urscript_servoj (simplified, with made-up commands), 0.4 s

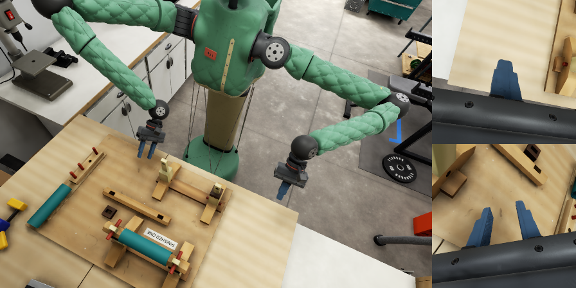R joints 118 29 -138 132 -149 65 74, 687 -94 108, 74 4 -67, 54 -63 57, 36. L joints 38 88 -38 130 -117 67 48, 647 485 197, 57 1 -82, 2 -100 0, 0. Torso joints 863. Base. Camera 1084 326 1018, -54 -15 -83, -41 91 10
right: servoj([2.0530, 0.5094, -2.4143, 2.3086, -2.6020, 1.1357, 1.2911])
right: rq_move(173)
left: servoj([0.6639, 1.5308, -0.6553, 2.2736, -2.0356, 1.1608, 0.8366])
left: rq_move(255)
set_torso([0.863])
set_base([0.000, 0.000, 0.0000])

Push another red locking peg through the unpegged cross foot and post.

right: servoj([2.0466, 0.6124, -2.3654, 2.2692, -2.3911, 1.1040, 0.7927])
left: servoj([0.6647, 1.5311, -0.6546, 2.2729, -2.0337, 1.1616, 0.8353])
set_torso([0.862])
